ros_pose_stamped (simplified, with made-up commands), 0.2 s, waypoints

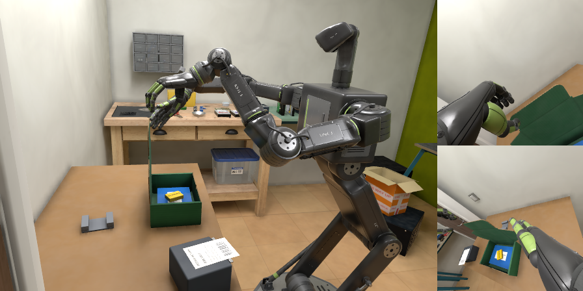R 590 -177 268, -22 89 -41, 95 10 -30, 30, tips 57 103 74, 26 143 96, 4 153 102, -18 145 97, -40 123 85. L 660 92 352, 36 0 -93, -93 4 -36, 34, tips 15 -22 124, 21 -71 125, 4 -71 125, -13 -72 122, -27 -74 109. Base. Camera 680 984 547, -21 -93 -32, -98 20 5
right_pose: {position: {x: 0.5897, y: -0.1773, z: 0.2682}, orientation: {x: -0.617, y: -0.567, z: -0.260, w: 0.480}}
right_gripper: {position: 0.0301}
right_thumb: {thumb_x: 0.0567, thumb_y: 0.1033, thumb_z: 0.0740}
right_index: {index_x: 0.0264, index_y: 0.1435, index_z: 0.0964}
right_middle: {middle_x: 0.0041, middle_y: 0.1533, middle_z: 0.1020}
right_ring: {ring_x: -0.0177, ring_y: 0.1449, ring_z: 0.0974}
right_little: {little_x: -0.0400, little_y: 0.1228, little_z: 0.0852}
left_pose: {position: {x: 0.6597, y: 0.0916, z: 0.3525}, orientation: {x: -0.682, y: 0.708, z: -0.126, w: 0.132}}
left_gripper: {position: 0.0341}
left_thumb: {thumb_x: 0.0152, thumb_y: -0.0220, thumb_z: 0.1245}
left_index: {index_x: 0.0213, index_y: -0.0708, index_z: 0.1254}
left_middle: {middle_x: 0.0040, middle_y: -0.0714, middle_z: 0.1251}
left_ring: {ring_x: -0.0126, ring_y: -0.0716, ring_z: 0.1215}
left_little: {little_x: -0.0273, little_y: -0.0743, little_z: 0.1088}
base: {forward: 0.0000, left: 0.0000, turn_left: 0.000}

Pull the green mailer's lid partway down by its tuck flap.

right_pose: {position: {x: 0.5979, y: -0.1688, z: 0.2622}, orientation: {x: -0.603, y: -0.533, z: -0.272, w: 0.528}}
right_gripper: {position: 0.0293}
right_thumb: {thumb_x: 0.0548, thumb_y: 0.1044, thumb_z: 0.0740}
right_middle: {middle_x: 0.0042, middle_y: 0.1530, middle_z: 0.1024}
right_ring: {ring_x: -0.0177, ring_y: 0.1443, ring_z: 0.0976}
right_little: {little_x: -0.0401, little_y: 0.1228, little_z: 0.0851}
left_pose: {position: {x: 0.6686, y: 0.0934, z: 0.3523}, orientation: {x: -0.693, y: 0.697, z: -0.132, w: 0.130}}
left_gripper: {position: 0.0343}
left_thumb: {thumb_x: 0.0153, thumb_y: -0.0217, thumb_z: 0.1245}
left_index: {index_x: 0.0213, index_y: -0.0714, index_z: 0.1256}
left_middle: {middle_x: 0.0040, middle_y: -0.0720, middle_z: 0.1248}
left_ring: {ring_x: -0.0126, ring_y: -0.0715, ring_z: 0.1216}
left_little: {little_x: -0.0273, little_y: -0.0744, little_z: 0.1097}
base: {forward: 0.0001, left: -0.0001, turn_left: 0.000}
